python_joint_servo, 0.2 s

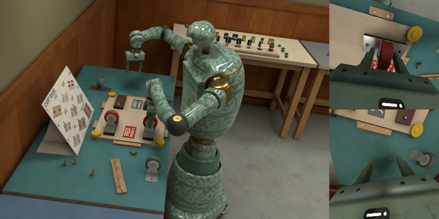R joints 110 77 -94 125 -122 115 -89, 393 -346 157, 1 0 -100, 99 15 1, 68. L joints 82 39 -78 128 122 -123 113, 376 131 83, 0 0 -100, 28 96 0, 52. Torso joints 286. Base. Camera 773 1622 1073, -26 -82 -50, -97 23 12
right.servo_j([1.924, 1.346, -1.635, 2.173, -2.137, 2.005, -1.560])
right.gripper.move(0.068)
left.servo_j([1.429, 0.674, -1.357, 2.228, 2.133, -2.143, 1.974])
left.gripper.move(0.052)
torso.move(0.286)
base.move(0.000, 0.000, 0.000)

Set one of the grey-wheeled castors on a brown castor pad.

left.servo_j([1.578, 0.676, -1.359, 2.232, 2.290, -2.153, 2.008])
